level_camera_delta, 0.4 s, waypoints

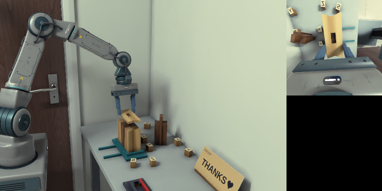R -68 532 1327, 9 97 -22, -92 0 -39, 55. Camera 703, 0 33 95, 100 -1 0

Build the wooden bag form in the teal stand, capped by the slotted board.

R500511500500500500488
